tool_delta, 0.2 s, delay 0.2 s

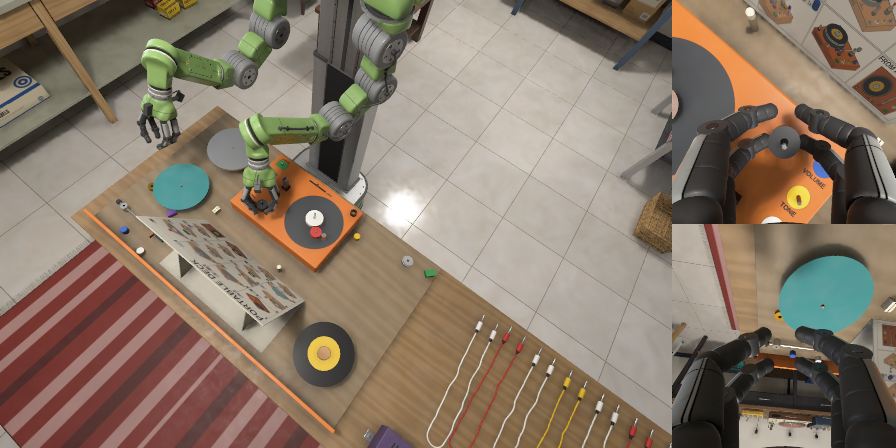R -451 928 698, -26 91 -34, 87 7 -48, 23, tips 18 -20 147, 18 19 147, -18 19 147, -18 -19 147. L -134 1002 522, 1 91 -42, -100 0 -3, 16, tips 18 18 145, 18 -14 144, -18 -21 146, -18 22 146. Base. Camera 1114, 9 90 43, 100 -10 0

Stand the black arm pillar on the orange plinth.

R500500500500500500501t500500500i500500500m500500500r500500500 L496500510500500500484t500492497i500512495m500521492r500479493 B500500500
